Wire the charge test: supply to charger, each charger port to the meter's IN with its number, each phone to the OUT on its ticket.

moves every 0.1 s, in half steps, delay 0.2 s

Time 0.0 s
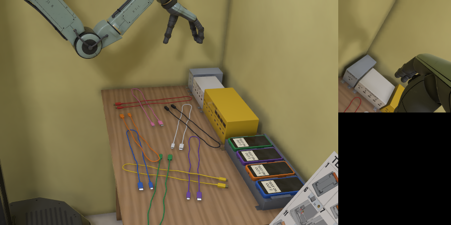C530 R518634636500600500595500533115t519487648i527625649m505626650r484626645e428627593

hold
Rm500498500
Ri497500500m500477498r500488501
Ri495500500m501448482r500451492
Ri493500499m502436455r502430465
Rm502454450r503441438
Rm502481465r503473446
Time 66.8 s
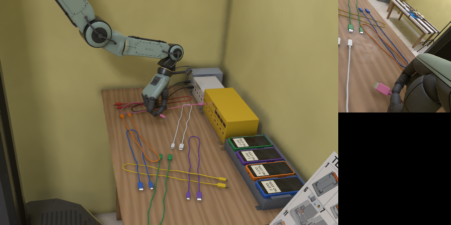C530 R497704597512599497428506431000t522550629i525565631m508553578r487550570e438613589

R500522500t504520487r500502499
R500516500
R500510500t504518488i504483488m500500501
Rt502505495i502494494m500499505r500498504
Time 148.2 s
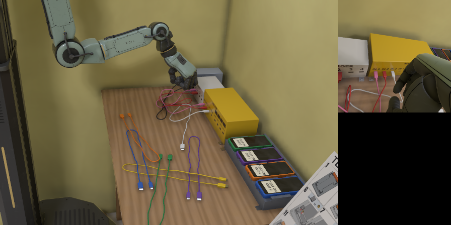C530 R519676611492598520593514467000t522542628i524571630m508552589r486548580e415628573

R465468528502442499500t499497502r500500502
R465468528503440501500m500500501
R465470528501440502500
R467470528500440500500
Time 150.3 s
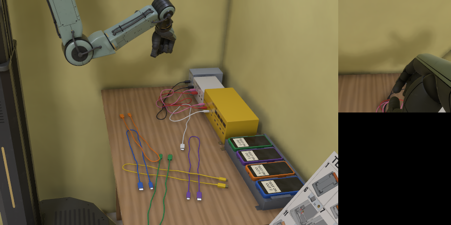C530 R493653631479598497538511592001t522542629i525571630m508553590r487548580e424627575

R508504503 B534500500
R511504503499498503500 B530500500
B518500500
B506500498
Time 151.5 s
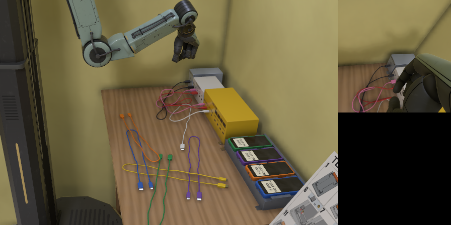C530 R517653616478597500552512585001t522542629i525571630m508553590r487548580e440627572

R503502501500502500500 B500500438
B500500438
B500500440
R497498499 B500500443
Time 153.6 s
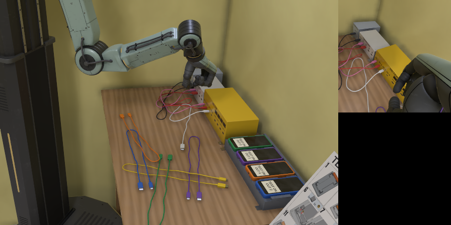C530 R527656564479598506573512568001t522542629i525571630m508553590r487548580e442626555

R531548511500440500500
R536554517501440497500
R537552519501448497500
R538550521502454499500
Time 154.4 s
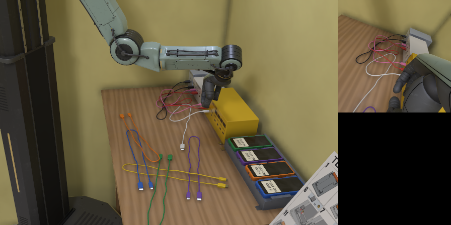C530 R541678569482598488494511599001t522542629i525571630m508553590r487548580e474612555

R485534492502440499500
R476530485500438500500
R470524482501438502500
R466520479501440502500
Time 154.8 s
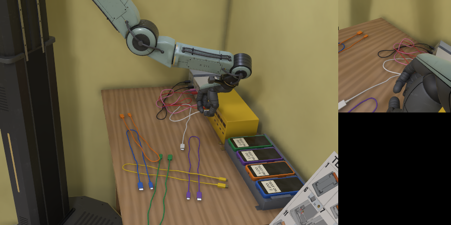C530 R539687568489598482450510586001t522542629i525571630m508553590r487548580e483606558

R461522478499438503500
R460524476499440503500
R463526477499444503500
R466526479499448503500
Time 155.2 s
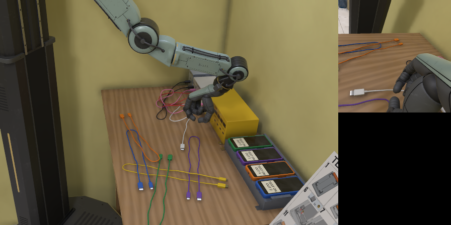C530 R533691563495598480419508558001t522542629i525571630m508553590r487548580e482607561

R470526482499454503500
R476526485498464501500
R483526489498474501500
R489526492498482501500
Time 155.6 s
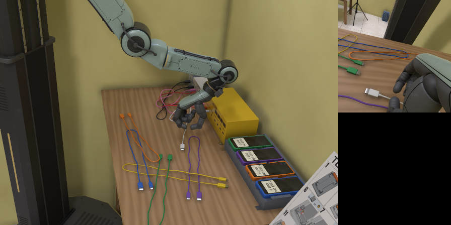C530 R526697559502598480403506522001t522542629i525571630m508553590r487548580e475612564

R494520497498490501500
R497510499
hold
hold
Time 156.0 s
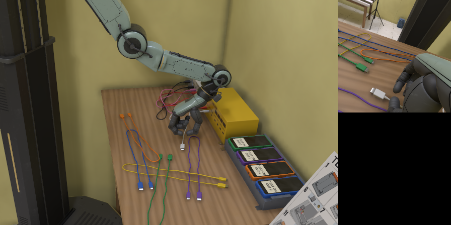C530 R523703557504598479400506507001t522542629i525571630m508553590r487548580e472613565

R495512496
R493524490
R493528490
R494526492
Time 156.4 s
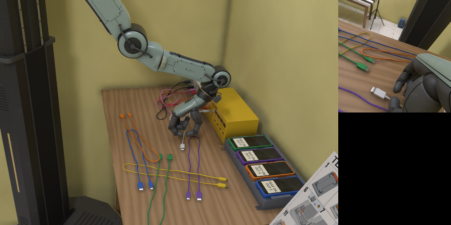C530 R522704557504598479400506507001t522542629i525571630m508553590r487548580e473613565

R495522496
R499516498
R500508500
hold
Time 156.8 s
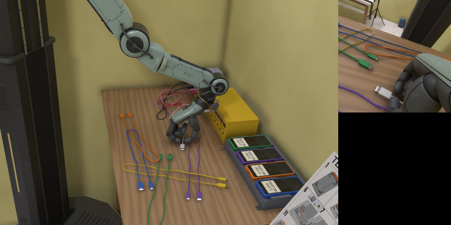C530 R521710555504598479400506507001t522542629i525571630m508553590r487548580e475612564

hold
Rt500504500i500497501
Rt500506500i500496501
Ri500495500
Rt501504497i501496497m500500499
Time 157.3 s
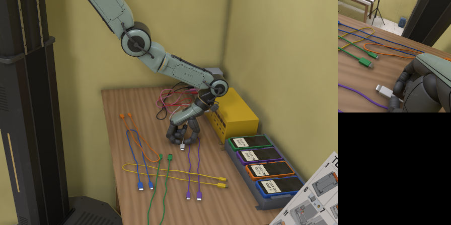C530 R521711555504598479400506507000t522542629i525571631m508553590r487548580e475612564

Rt502512493i502488493m500500496r500500497
Rt503517490i504484490r500500496
R500494500t502515492i503485492m500500496
R501484502t502516491i503485491m500500496r500500497
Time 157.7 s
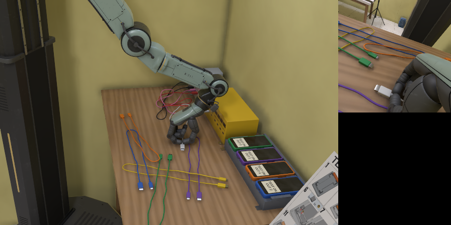C530 R521711555504598479400506507000t523548627i525566629m508553588r487549579e475612564

R500474500t502517490i503484490m500500496r500500497
R500464500t502518489m500500496r500500497
R497464499t502519488i503482488m500500496r500501497
R500470500i503482488m500500496r500501497
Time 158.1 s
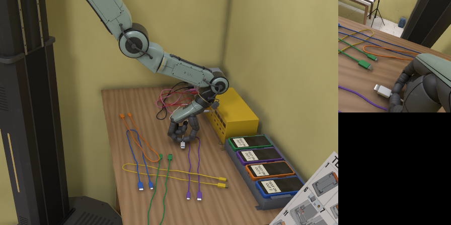C530 R521707555504598479400506507000t523548628i526566630m508553583r487549574e473613564

R500482500t503518489m500500497r500501497
Rt503516490i503483489m500501497r500501497
Rt503513493i503487492m500501497r500501497
R500500500t502509496i502490495r500501497
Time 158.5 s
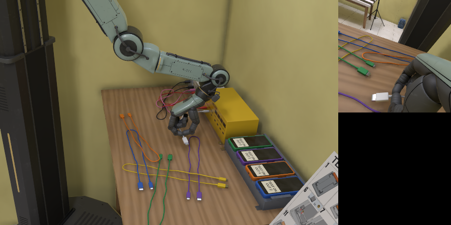C530 R521701555504598479400506507000t521550628i525565630m508553578r487550570e469615564

Rt502508496i502491495m500501499r500501498
hold
Rt502509495
R500500500500502500500i501490494
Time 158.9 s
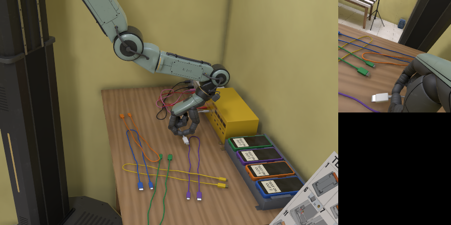C530 R521701555504598479400506507000t521550628i525565631m508554575r487551567e469615564

R503498505500508500500r500501501
R506494515500516500500
R509490525500528500500
R511486535501538502500
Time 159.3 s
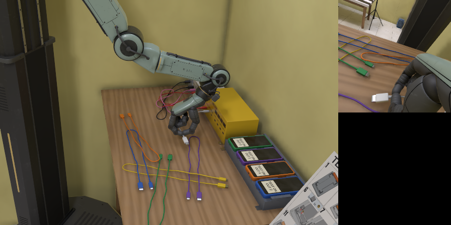C530 R521700555504598479401506510000t521550628i525565631m508555575r487552567e470615564

R513484543501548502500t503511494i503489493
R514482547499554503500t503513493i503487492m500500501
R514480549499556503500t503515491i502485490
R513480550501558502500t502516490i500484489
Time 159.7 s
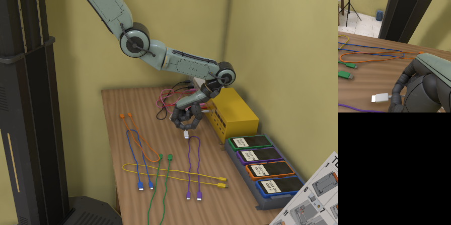C530 R524697564495598478409505542000t523550628i529564631m508555575r487552568e477611563

R510480549501560502500t504518488i503481487
R510480549501560502500t505519487i504480486
R508480550502558504500
R504480550502558504500
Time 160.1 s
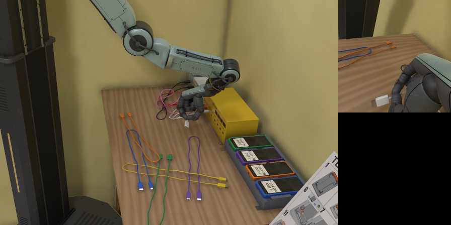C530 R526693575485597482436504577000t521551628i525564631m508555576r487552568e476611562

R502480551501558502500
R499480550502558504500
R495480550502558504500
R491480552500558504500
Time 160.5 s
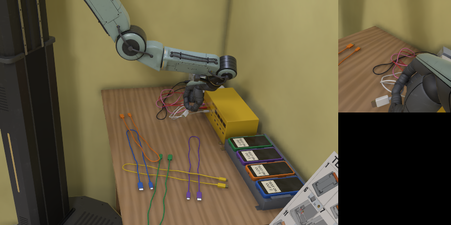C530 R527688587476597491476503597000t521551628i525564631m508555576r487552568e468616562

R488482554500558504500
R485482553500558504500
R482482552498556505500
R482484552498554505500
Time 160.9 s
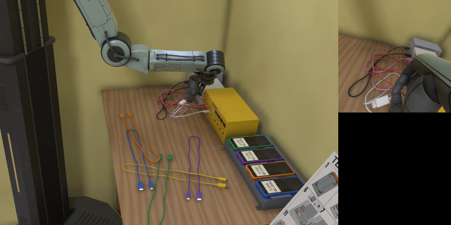C530 R526684598471596501514504599000t520551628i525564631m508555576r487552568e457621562

R482486548500550504500
R482488543500544504500
R485490535500538504500
R488492529500530504500
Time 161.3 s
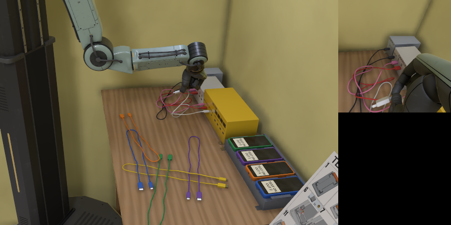C530 R522680610470595512553506585000t520551628i525564631m508555576r487552568e442626563

R492494523502522504500
R495496516501516502500
R495498507t505519488i504481487
R499498503502502499500t504515491i503485490m500500499r500500499
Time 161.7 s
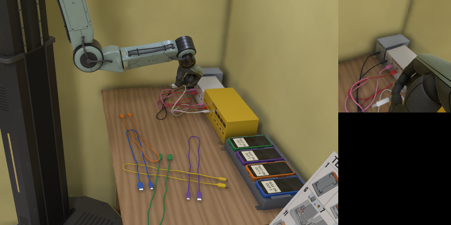C530 R519678617470593520572509569000t520551628i525564631m508555576r487552568e433628563

R500500500t503511494i502489493m500500498r499500498
Rt503509495i502490494m500500499r500500499
hold
Rr500500501
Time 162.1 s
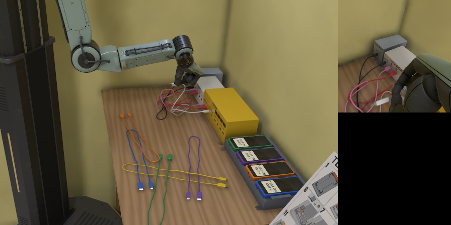C530 R519678618471593521574508567000t520551629i525564632m508555575r486552566e432628563

R500502500498500501500m500500501
R500512500e503512501
R500528500e500530500
R500542500e500540500
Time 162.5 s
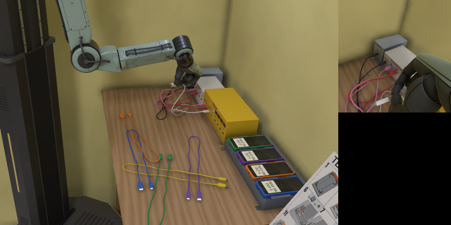C530 R519678618471593520574509567000t521551629i526564632m508555575r486552567e432628563

R500548500e500542500
R500548500e500542500
R500540500e500542500
R500526500e500538500
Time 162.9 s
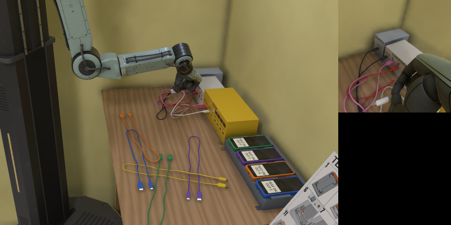C530 R519687618470593520574509567000t521551629i526564632m508555575r486552567e433635563

hold
hold
hold
hold
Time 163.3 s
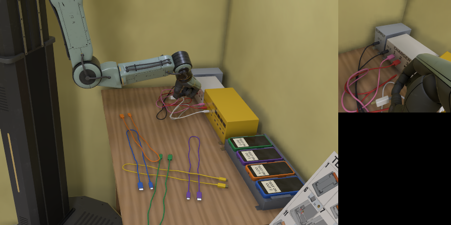C530 R519693618470593520574509567000t521551629i526564632m508555575r486552567e433643563

R499500503500510500500
R498500505501522502500
R497500508503532501500
R497500511503540501500
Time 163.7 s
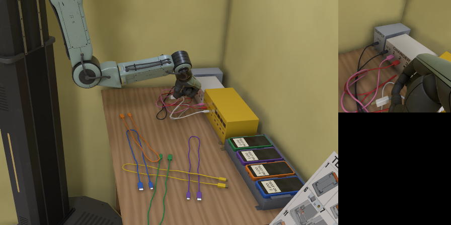C530 R519693618471593521576509565000t521551629i526564632m508555575r486552567e432643563

R496500514503548501500t504511493i502488492
R496502514503552501500t504514491i503485490
R496502514503552501500t504516490i503484489
R496500514503550501500t505518489i504482488
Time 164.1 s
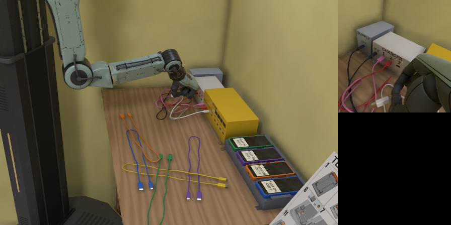C530 R519693621478593531591509539000t520551629i525564632m508555575r486552567e423643562

R496500514504548500500t506520487i505480486
R496502514504546500500
R496500514503546501500
R496500514503546501500
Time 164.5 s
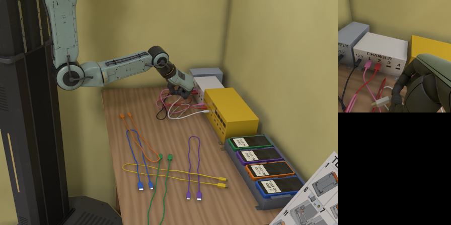C530 R518693625492591540600509498000t520551629i525564632m508555575r486552567e416643558

R497500515504546498500
R497500515504546498500
R497500515502546499500
R497502515502550499500
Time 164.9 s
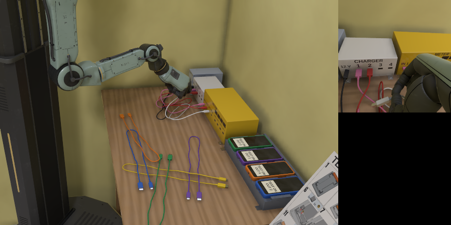C530 R518693628508590542593509464000t520551629i525564632m508555575r486552567e417644558

R498502517504556498500
R497502520504558500500
R497500520504558498500
R497500520502560499500
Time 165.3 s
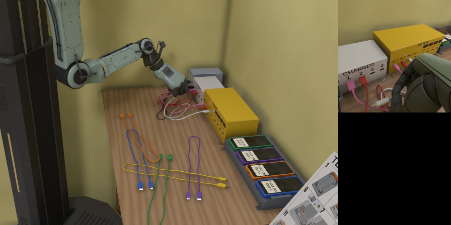C530 R518693631523589538575509434000t520551629i525564632m508555575r486552567e421643563

R498500522502560499500
R499502519502560499500
R501504515502558499500
R509510504502550499500
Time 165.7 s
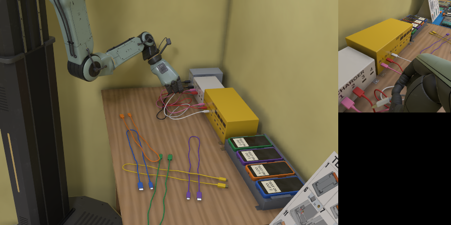C530 R518693635542588524533510406000t520551629i525564632m508555575r486552567e432641580

R521518489500538500500
R533526481500522500500
R542528485501508502500t505519488i504482487
R538522491t506520487i505481486
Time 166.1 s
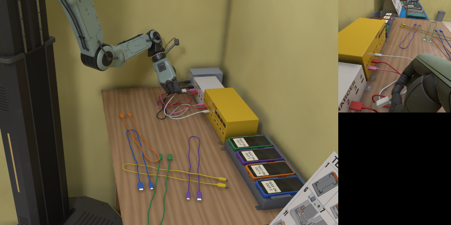C530 R520695635549587510502510401000t520551629i525564632m508555575r486552567e439637590

R529514499500500500500
R515508503i504481486
Rt505516490i504484489
Rt504511493i503488492m500500499r500500499
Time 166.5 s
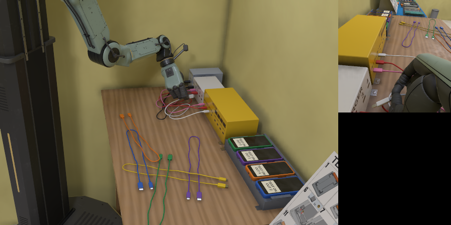C530 R529700633549587508498510401000t520551629i525564632m508555575r486552567e445635593

Rt504509495i502490494
hold
R493498499r500500501
R482494496m500500501
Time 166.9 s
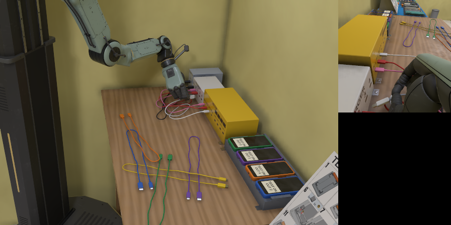C530 R529700633549587508498510401000t520550629i525564632m508555575r486552566e445635593

R469492492
R459490490
R459490490t504511494i502489493
R463494490t504513492i502487491
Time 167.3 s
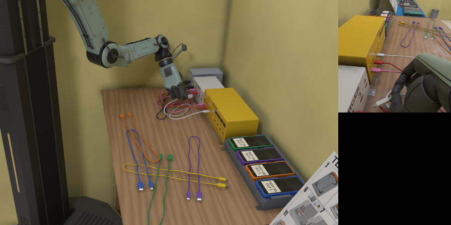C530 R525699632549587508498510401000t520551629i525563632m508555575r486552567e442636591

R472496494t504514492i502486491
R482498496t502510495i500490494
R489498497
hold
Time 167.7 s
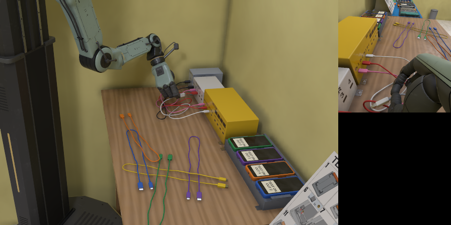C530 R517698630549587508498511401000t521551629i526563632m508555575r486552567e436639586

hold
R495500503498494501500
R489502506498486501500
R482502509500476500500
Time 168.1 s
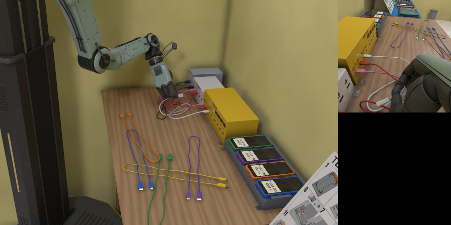C530 R516697630549587508498510401000t520551629i525564632m508555575r486552567e436639586

R475502513499468498500
R471504513497462499500t504511494i502489493
R469504514497458499500t504510494i502490493
R468506517497458499500
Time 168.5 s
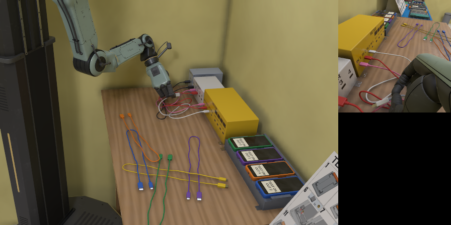C530 R511698633546587517519509402000t520551629i525564632m508555575r486552567e429641578

R466506518497458499500
R466506518499456498500
R468508517499456498500t504512493i503488492
R468508517498456496500t504514492i503486491
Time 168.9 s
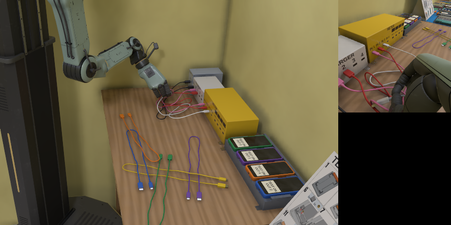C530 R503699637539587529550506413000t520550629i525564632m508555575r486552567e423643568

R468510517498456496500t505516490i504484489
R468512517499458498500t505515491i504485490
R470514516501460497500t504513492i503487491
R473518514501464497500t504514492i503486491
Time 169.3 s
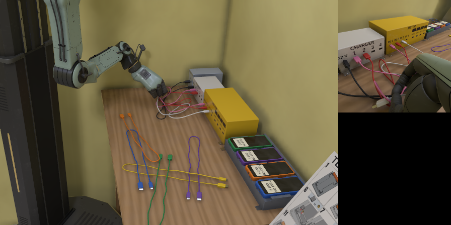C530 R497701641531587538573504432000t520551629i525563632m508555575r486552567e419644560

R477522512500468500500t505516490i504484489
R484526508500476500500t504512493i503488492m500500499r500500499
R489526506502486499500t504510494i502490493
R495522503500492500500
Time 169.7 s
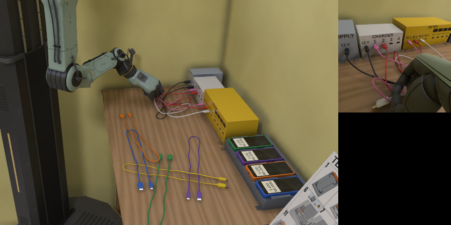C530 R490706645519587545590502457000t520551629i525563632m508555575r486552567e415643552

R498516501500496500500t504510495m500500501r500500501
R500508500t503504497i501496496m500498503r500498503
Rt502492499i499507498m500499506r500498506
Rt502484500i498515499m500499512r500497509
